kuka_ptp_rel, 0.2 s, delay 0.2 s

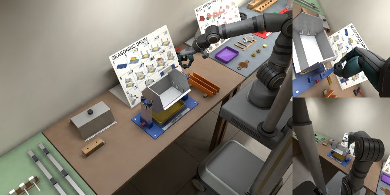R joints -67 -9 -32 119 -15 33 16, 398 226 236, -1 0 -100, 88 47 -1, 10, tips 12 23 104, 13 53 105, 6 38 53. Torso joints 520. Base. Camera -236 1101 1116, 50 -48 -72, -70 -72 -1

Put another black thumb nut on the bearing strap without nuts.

PTP_REL {A1 0.00, A2 0.43, A3 -0.18, A4 -0.18, A5 0.69, A6 -0.18, A7 -0.61}
GRIP(0.0)
SET_thumb({thumb_x 0.2, thumb_y -2.2, thumb_z 1.0})
SET_index({index_x 0.4, index_y 2.0, index_z 0.6})
